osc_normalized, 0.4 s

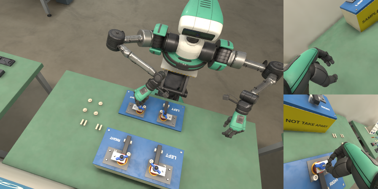R 475 -194 116, -1 -1 -100, 71 -71 1, 2, tips 15 35 124, 16 59 125, 7 45 63, -10 43 56, -22 42 51. L 501 303 152, 1 -1 -100, -100 0 -1, 32, tips 15 -23 124, 24 -70 126, 6 -70 126, -10 -40 66, -21 -39 60. Base. Camera 947 -126 990, -52 -8 -85, -27 96 8

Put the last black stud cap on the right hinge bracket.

[-0.001, 0.009, -0.036, 0.006, 0.001, 0.000, 1.00, 0.005, -0.042, 0.014, -0.006, 0.034, 0.015, 0.000, 0.000, 0.010, 0.002, -0.005, 0.007, 0.003, -0.004, 0.007, 0.000, 0.000, 0.000, 0.000, 0.000, 0.000, 0.34, 0.000, 0.000, 0.000, 0.000, 0.000, 0.000, 0.000, 0.000, 0.000, 0.000, 0.000, 0.000, 0.000, 0.000, 0.000, 0.000, 0.000, 0.000]
